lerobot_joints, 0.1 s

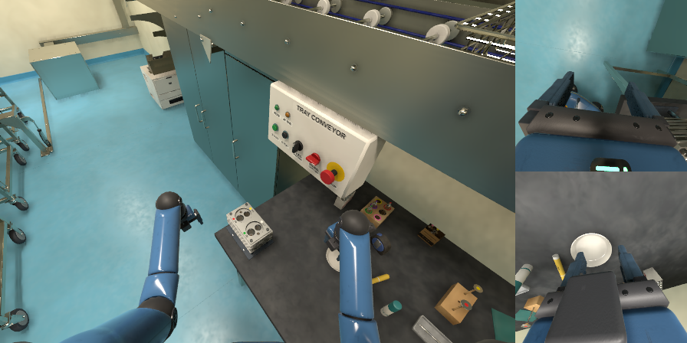R joints 8 0 113 -2 -104 -125, 450 -272 99, 14 -4 -99, 88 46 10, 61. L joints 8 15 83 3 -90 -152, 559 275 47, 15 -2 -99, 58 -81 11, 94. Torso joints 633. Base. Camera 110 0 859, 68 0 -73, 0 -100 0
{"right_j1.pos": 7.7, "right_j2.pos": -0.4, "right_j3.pos": 112.6, "right_j4.pos": -1.5, "right_j5.pos": -104.0, "right_j6.pos": -125.2, "right_grip.pos": 64, "left_j1.pos": 8.2, "left_j2.pos": 15.2, "left_j3.pos": 83.5, "left_j4.pos": 2.5, "left_j5.pos": -90.3, "left_j6.pos": -152.2, "left_grip.pos": 100, "t1.pos": 633.1, "forward.pos": 0.0, "left.pos": 0.0, "turn_left.pos": 0.0}

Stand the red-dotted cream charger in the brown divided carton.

{"right_j1.pos": 10.5, "right_j2.pos": 2.0, "right_j3.pos": 109.9, "right_j4.pos": -2.3, "right_j5.pos": -101.3, "right_j6.pos": -111.4, "right_grip.pos": 58, "left_j1.pos": 8.2, "left_j2.pos": 15.2, "left_j3.pos": 83.5, "left_j4.pos": 2.5, "left_j5.pos": -90.3, "left_j6.pos": -152.2, "left_grip.pos": 100, "t1.pos": 633.1, "forward.pos": 0.0, "left.pos": 0.1, "turn_left.pos": 0.0}
